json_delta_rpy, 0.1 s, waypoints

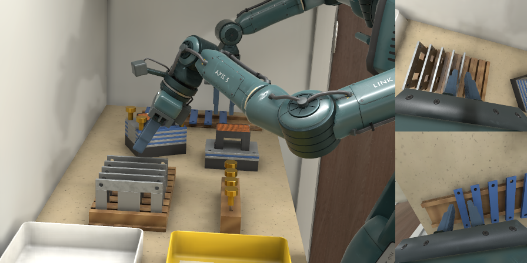R 320 -539 48, 0 0 -100, 98 -18 0, 30. L 568 -85 117, 49 -9 -87, -17 -99 0, 17. Base. Camera 646 1118 553, -15 -94 -32, -99 14 5

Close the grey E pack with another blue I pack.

{"right": {"position": {"x": 0.2, "y": 2.3, "z": -1.0}, "rotation": {"roll": 0.1, "pitch": 0.2, "yaw": -0.7}}, "left": {"position": {"x": 0.0, "y": 0.0, "z": -5.0}}, "base": {"forward": -0.5, "left": -0.3, "turn_left": 0.0}}
